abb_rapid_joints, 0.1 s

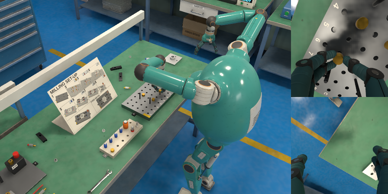R joints 84 115 -78 132 105 -78 -4, 284 -398 191, 1 1 -100, 78 63 1, 126, tips 0 -75 146, 12 74 147, -12 74 147. L joints 98 35 -94 98 -84 69 112, 401 15 63, -5 -1 -100, 86 51 -5, 11, tips 0 14 146, 12 -14 147, -12 -13 147. Torso joints 486. Base. Camera -370 1297 1311, 43 -62 -66, -82 -58 1
T_ROB_R: MoveAbsJ [83.8,114.5,-78.0,131.7,104.6,-77.5,-3.7], vmax, fine, tool0;
T_ROB_R: g_MoveTo 126.1;
T_ROB_R: Set_thumb [0.0,-75.0,145.6];
T_ROB_R: Set_index [11.5,73.7,146.7];
T_ROB_R: Set_middle [-11.5,73.7,146.7];
T_ROB_L: MoveAbsJ [97.7,34.9,-93.7,98.2,-84.4,69.1,111.7], vmax, fine, tool0;
T_ROB_L: g_MoveTo 10.6;
T_ROB_L: Set_thumb [0.0,14.1,145.7];
T_ROB_L: Set_index [11.5,-14.2,146.8];
T_ROB_L: Set_middle [-11.5,-13.1,146.6];
Set_torso [485.9];
Set_base [0.0,0.0,0.0];

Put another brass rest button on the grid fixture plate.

T_ROB_R: Set_thumb [0.0,-74.9,145.6];
T_ROB_R: Set_index [11.5,73.6,146.8];
T_ROB_R: Set_middle [-11.5,73.6,146.8];
T_ROB_L: MoveAbsJ [97.5,34.7,-93.9,98.0,-84.6,68.9,111.7], vmax, fine, tool0;
T_ROB_L: g_MoveTo 0.0;
T_ROB_L: Set_thumb [0.0,1.4,140.7];
T_ROB_L: Set_index [11.5,-3.2,142.8];
T_ROB_L: Set_middle [-11.5,-4.1,143.4];
Set_base [-0.1,0.1,0.0];
